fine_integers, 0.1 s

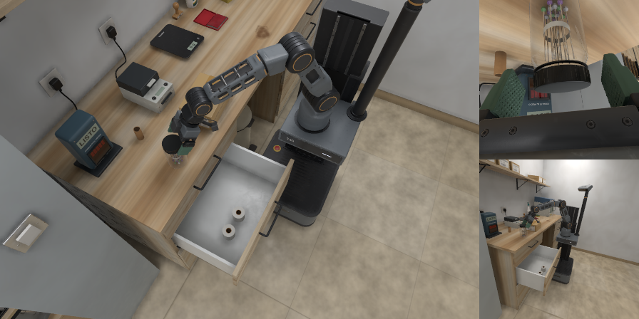R 524 -365 1028, 40 -32 -86, 62 79 0, 94. Camera 962 102 1964, -44 -23 -87, -46 89 0
52368,-36541,102769,8575,24834,-2379,9400

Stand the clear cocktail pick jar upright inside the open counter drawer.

53572,-37563,100960,8566,24807,-2390,9400
